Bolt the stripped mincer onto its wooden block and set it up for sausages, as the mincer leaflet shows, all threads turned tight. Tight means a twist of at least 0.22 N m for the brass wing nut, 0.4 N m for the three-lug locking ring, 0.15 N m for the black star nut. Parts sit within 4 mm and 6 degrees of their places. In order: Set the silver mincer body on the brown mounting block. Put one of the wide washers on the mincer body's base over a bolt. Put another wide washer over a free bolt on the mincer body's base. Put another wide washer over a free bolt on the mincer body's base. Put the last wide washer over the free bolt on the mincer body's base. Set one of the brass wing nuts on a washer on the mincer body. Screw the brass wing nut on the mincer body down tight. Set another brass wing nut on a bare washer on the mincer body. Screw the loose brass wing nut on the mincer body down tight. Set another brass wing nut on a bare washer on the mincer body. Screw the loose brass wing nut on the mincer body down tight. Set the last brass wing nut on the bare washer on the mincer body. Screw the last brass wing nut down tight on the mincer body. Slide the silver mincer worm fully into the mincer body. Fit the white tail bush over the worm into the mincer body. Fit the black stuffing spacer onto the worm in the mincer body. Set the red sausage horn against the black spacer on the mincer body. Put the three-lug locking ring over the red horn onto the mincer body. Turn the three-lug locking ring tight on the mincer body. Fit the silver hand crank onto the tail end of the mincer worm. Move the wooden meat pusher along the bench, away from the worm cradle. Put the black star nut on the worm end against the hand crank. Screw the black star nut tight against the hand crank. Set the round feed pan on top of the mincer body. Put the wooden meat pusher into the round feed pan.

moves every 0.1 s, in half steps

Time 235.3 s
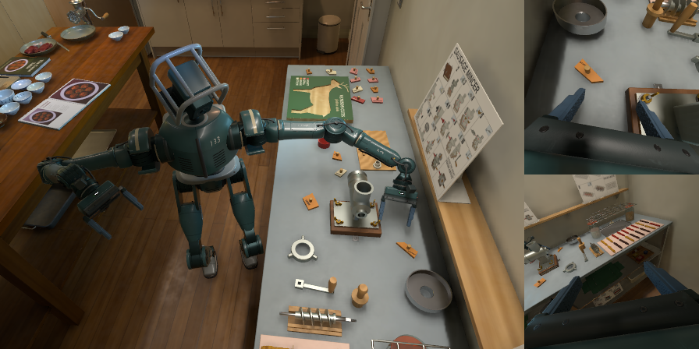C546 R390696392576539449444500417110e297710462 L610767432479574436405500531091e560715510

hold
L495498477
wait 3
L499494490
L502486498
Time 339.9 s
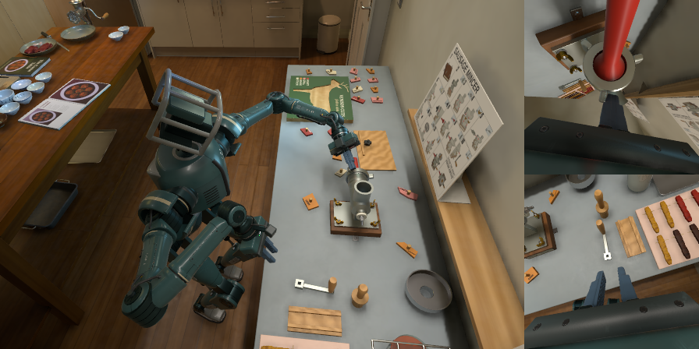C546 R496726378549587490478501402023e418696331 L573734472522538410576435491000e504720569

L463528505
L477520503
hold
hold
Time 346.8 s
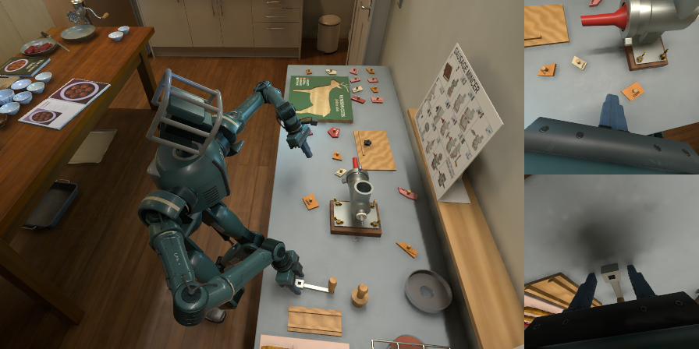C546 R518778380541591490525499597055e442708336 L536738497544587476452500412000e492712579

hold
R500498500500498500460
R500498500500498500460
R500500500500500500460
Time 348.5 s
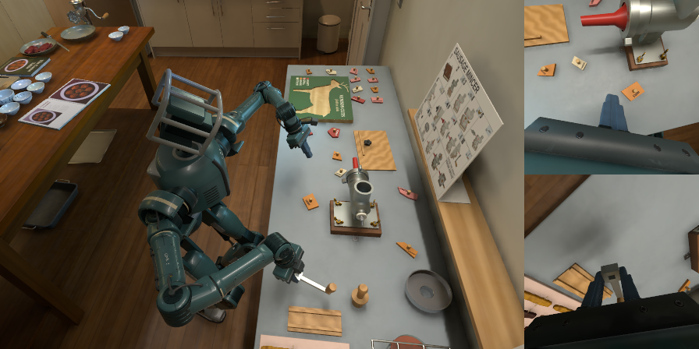C546 R515756378530595509550477583028e435702334 L536738497544587476452500412000e492712579

R489444492539534512500
R489444492537534512500
R489442492536534513500e477492494
R491442493537534512500e475494494
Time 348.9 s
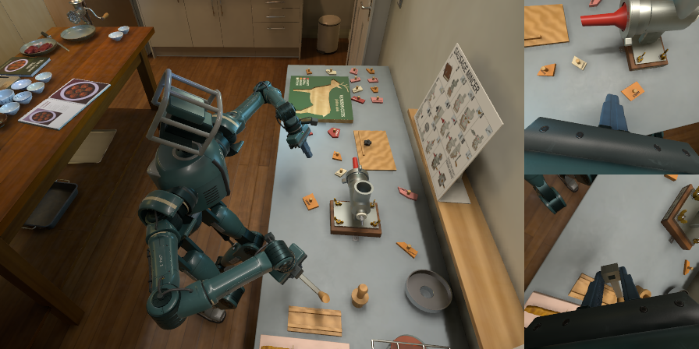C546 R513744376524592529572462559028e430702332 L536738497544587476452500412000e491712579

R493450493533530511500e477498494
R493456493529526510500e481500495 L500500500
R495466495521520507500e488496498
R497476495514512504500
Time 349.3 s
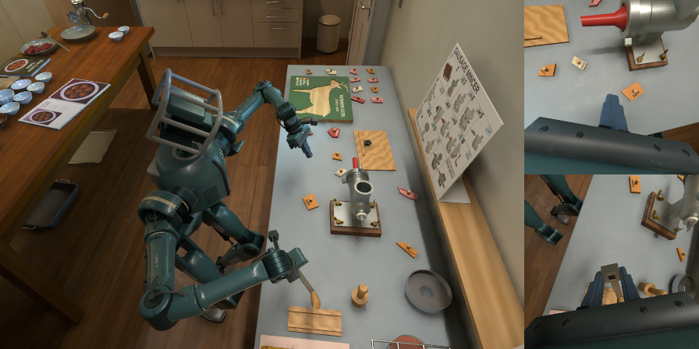C546 R511735375525586544584458535028e426701331 L536738497544587476452500412000e492712579

R498488498506506501500
R500494500502502500500
hold
hold
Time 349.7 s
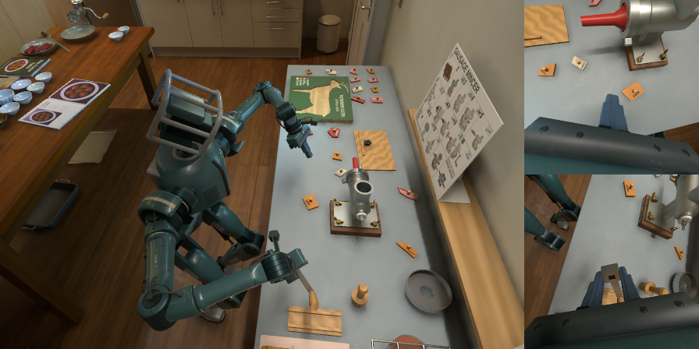C546 R511733375525585547585458531028e425701331 L536738497544587476452500412000e492713579

R500500500498500498500 B500499501
B500496508
B500491521
R500498498 B500485537
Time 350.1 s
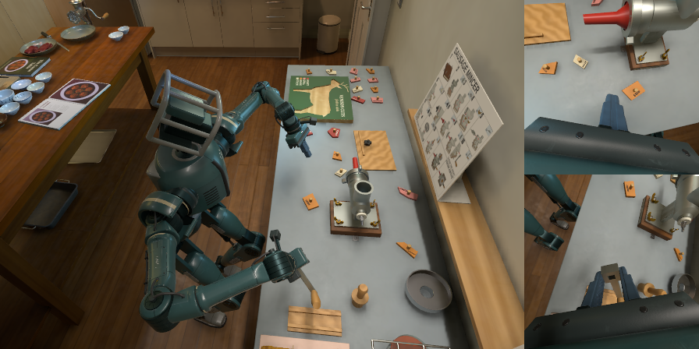C546 R513734376524585547584458533028e428701330 L535738498544587477454500411000e488713579

B501479550
B501475561
B502472569
B502470572
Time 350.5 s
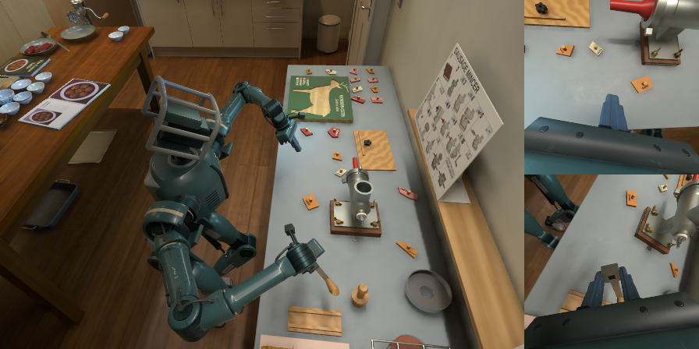C546 R524733383516585551577458547028e448701324 L524738508548587485470500405000e464713580

B502470573
B501471570
B501474564
B501477555
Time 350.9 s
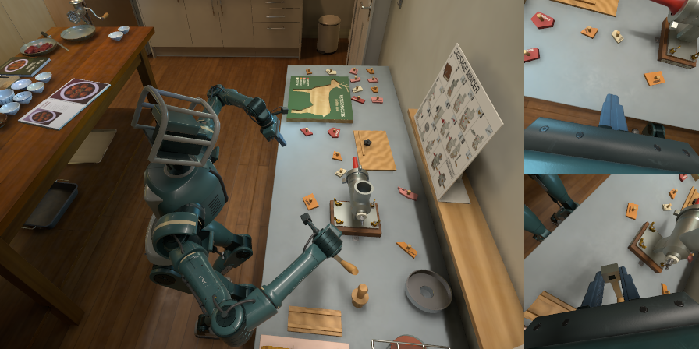C546 R535733395505585553566458562028e473701321 L509738517550587495490500400000e436713575

B501483542
B500489527
B500495512
hold
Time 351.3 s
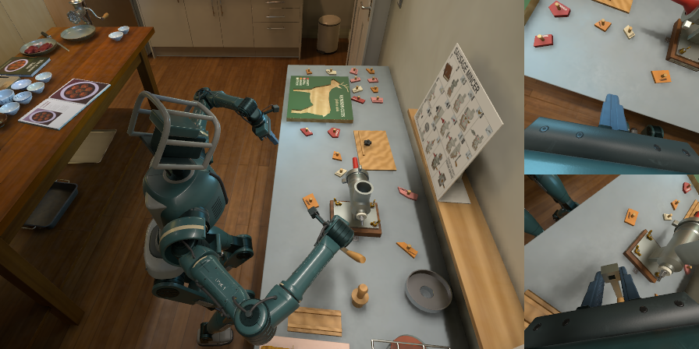C546 R539733401500585553560458568028e484701322 L503738520550587500499500400000e424713571

hold
hold
hold
R510502501505506505500
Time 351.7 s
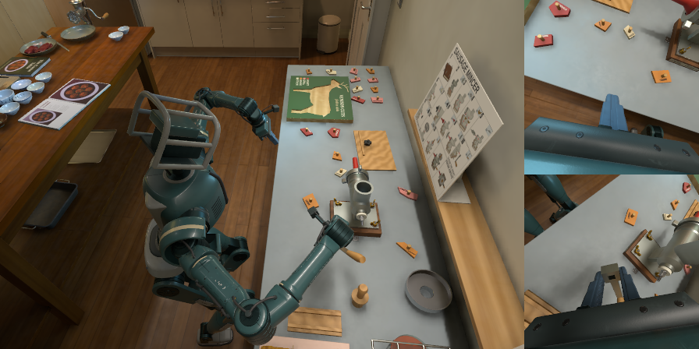C546 R539733401500585553560458568028e484701322 L503738520550587499499500400000e425713571

R521508505512514512500
R537516510519524521500
R549518513524532526500
R555520514526536530500
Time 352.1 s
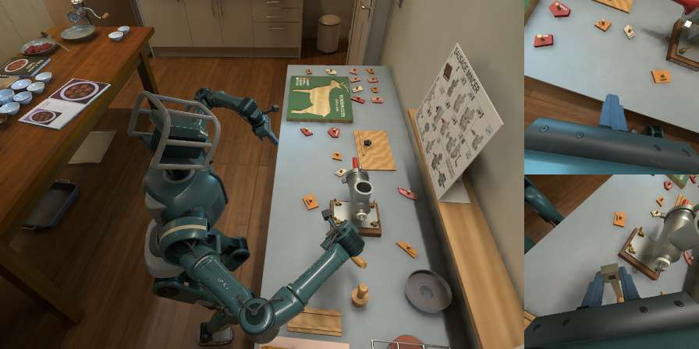C546 R546736402497577564576460551028e487705324 L503738520550587499499500400000e425713571

R557520512526536530500
R557520512528536530500
R557520512528536530500
R557520512528536530500
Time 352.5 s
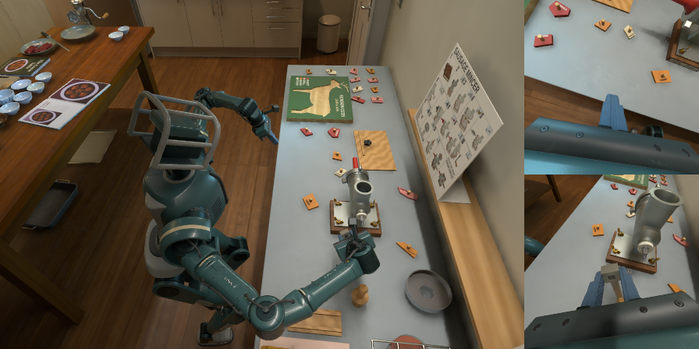C546 R558741405499562579594473522028e492710327 L503738520550587499499500400000e425713571

R559518511528536530500
R555518510526534528500
R547514509522530526500e516516516
R536510505515522518500
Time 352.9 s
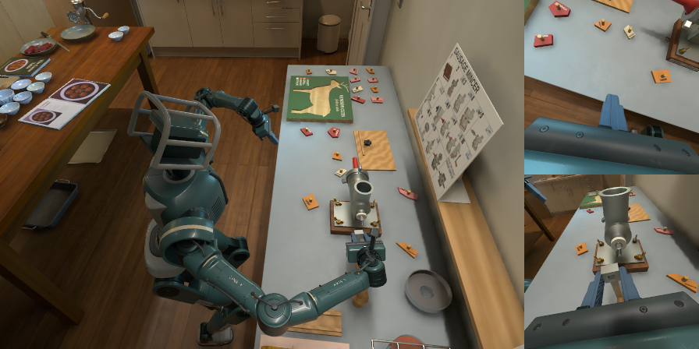C546 R570745407508546588600493495028e495716331 L503738520550587500499500400000e425713571

R526506504510516512500
R514504502505508507500
hold
R500498500500500500500
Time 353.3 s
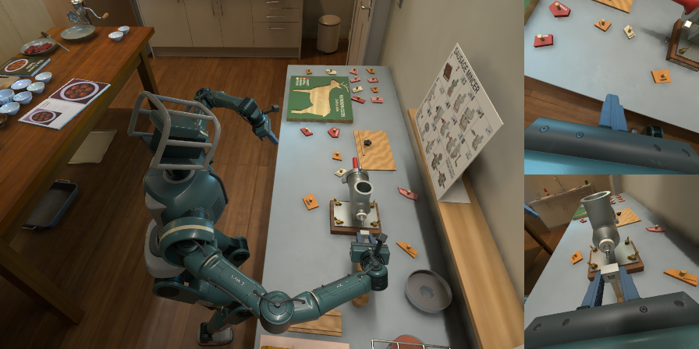C546 R573746408512542590599500487028e496717333 L503738520550587499499500400000e425713571

hold
hold
R498500514496500501500
R498500528494502501500
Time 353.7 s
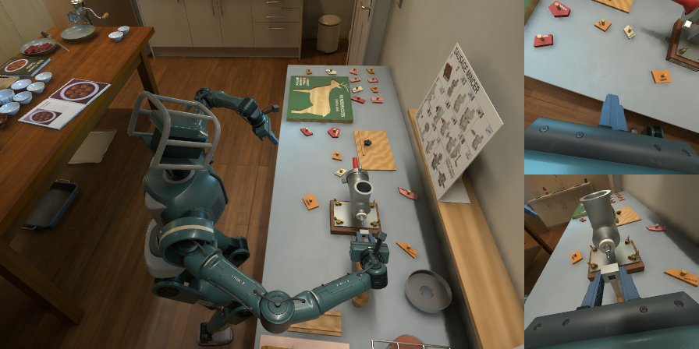C546 R573746410512544589599500487028e496717333 L503738520550587500499500400000e425713571

R501500536
R504500531498500500500
R503500523
R501498518
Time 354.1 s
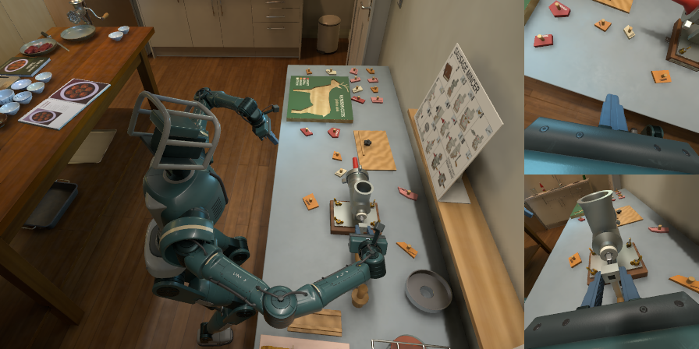C546 R574746416512545589599500487028e499716336 L503738520550587499499500400000e425713571

R502498516
R502500516
R502498510
hold
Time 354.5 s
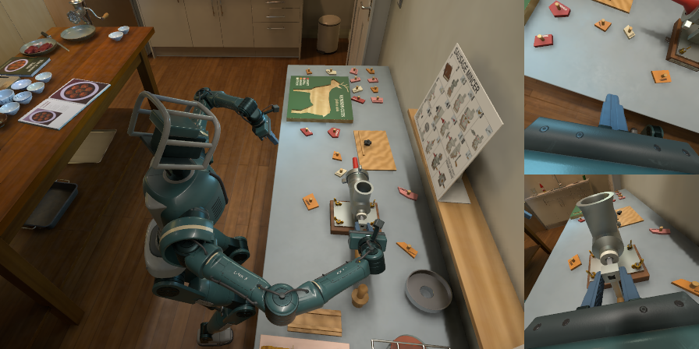C546 R574746419512545589599500487028e500716337 L503738520550587499499500400000e425713571

hold
hold
R499498506
R500500512
R502500516
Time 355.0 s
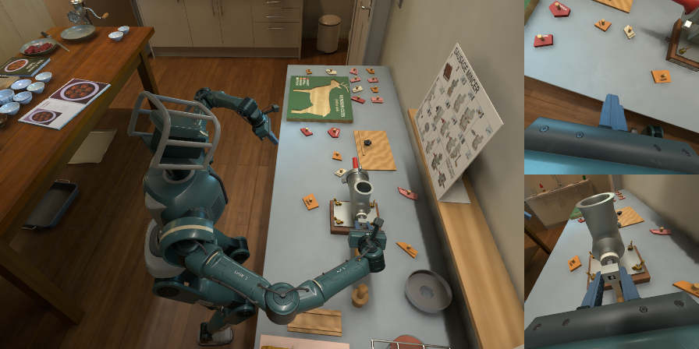C546 R574746420512545589599500487028e500716338 L503738520550587499499500400000e425713571

R502500514
hold
hold
hold
R501502506
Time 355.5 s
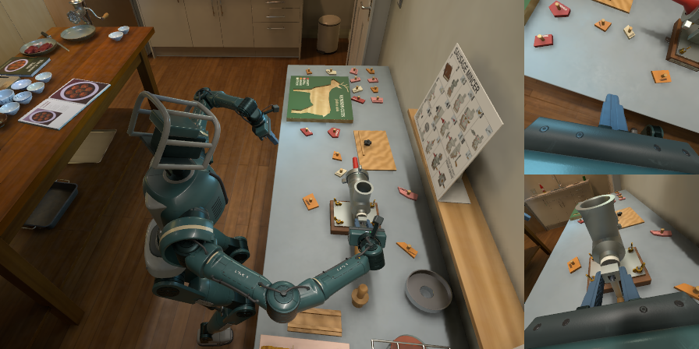C546 R574746422512545589599500487028e501716339 L503738520550587499499500400000e425713571

R502500514
R501500518
R502500516
hold
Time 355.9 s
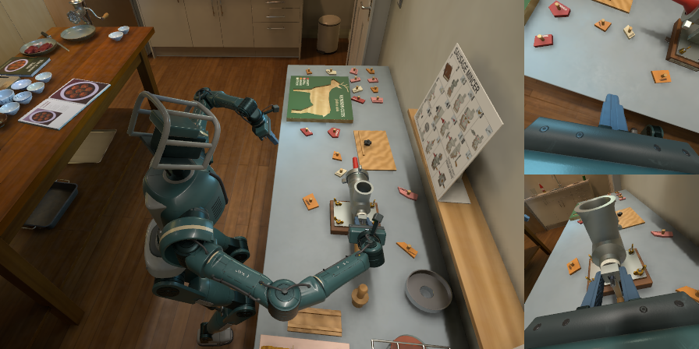C546 R575746424512545589599500487028e501716341 L503738519550587500499500400000e425713571

hold
hold
R501500508500500500518
R499500506
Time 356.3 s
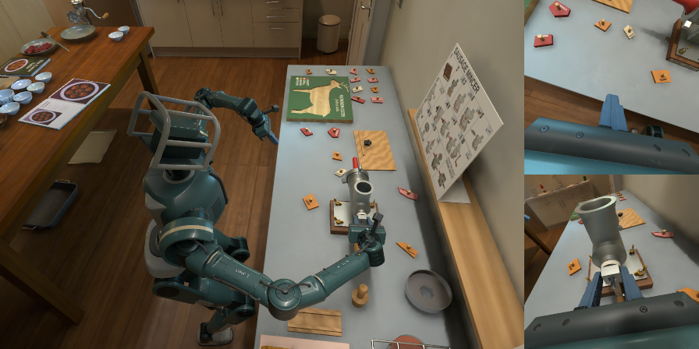C546 R575746425512544589599500487037e502716341 L503738520550587500499500400000e425713571

R500500500
hold
hold
hold
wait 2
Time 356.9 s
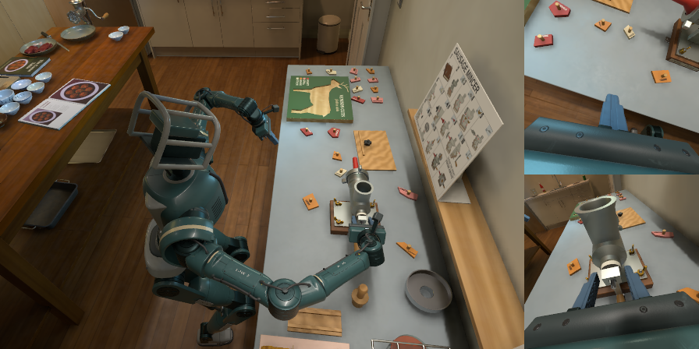C546 R575746425512545589599500487046e502716341 L503738520550587499499500400000e425713571

R497500477498502502500
R495500453496502501514
R490498420490504502500
R485496399483506504500
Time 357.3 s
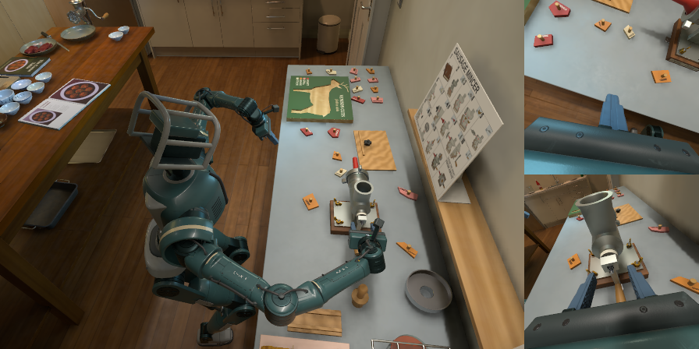C546 R574746415513548587599500485060e498715336 L503738520550587499499500400000e425713571

R483494386475508506500e461460452
R481494380469510507500
R479492380464510509500
R479494380464512509500
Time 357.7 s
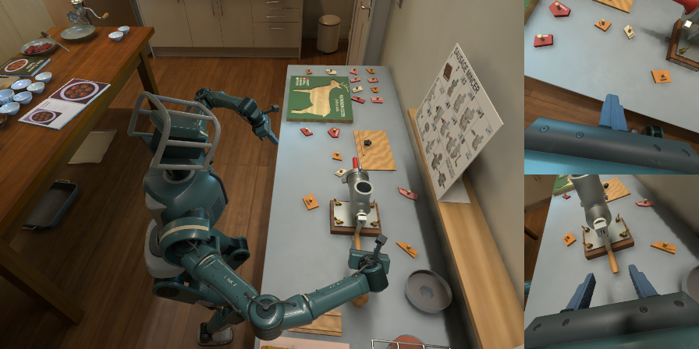C546 R570744390516566574598501478060e490707326 L503738520550587499499500400000e425713571

R482494388469510507500
R484496403473508508500
R489496426477506505500
R491496450483506504500
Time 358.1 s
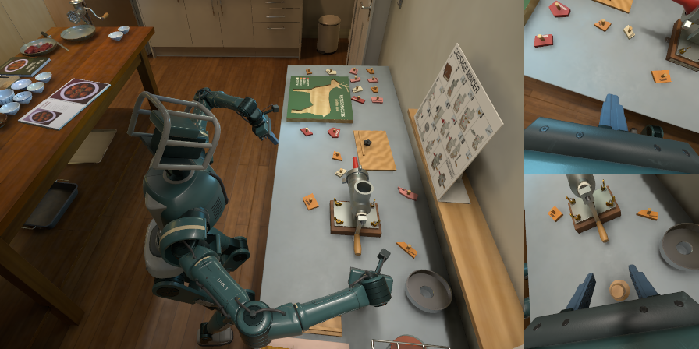C546 R566743370517580558596500471060e484704321 L503738520550587499499500400000e425713571

R496498475
hold
hold
R500500502
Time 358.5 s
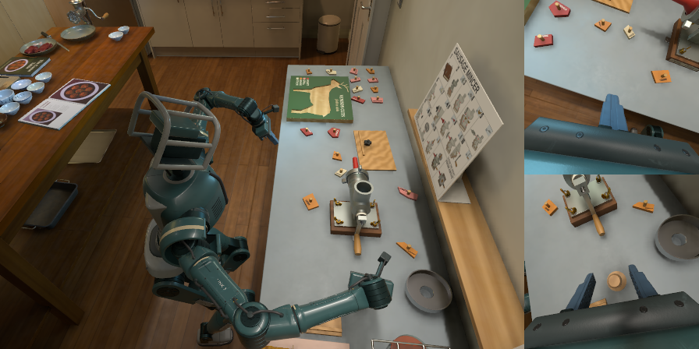C546 R566743366517582555595500470060e483703320 L503738520550587499499500400000e425713571

hold
hold
R500520500
R498542500e500504498
R498556500500498500500e500510498
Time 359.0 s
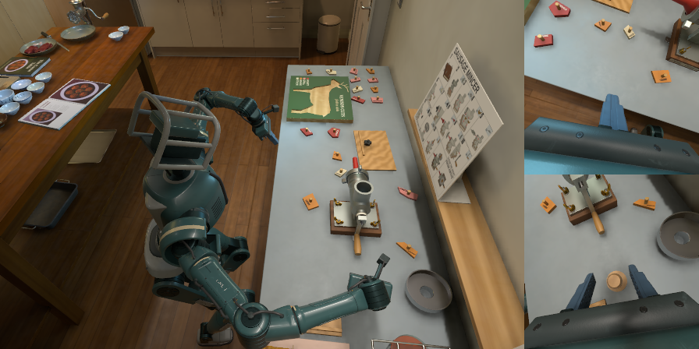C546 R566747367517582555595500470060e483704320 L503738520550587499499500400000e425713571

R498558500
R498554500
R500544500
R500524500
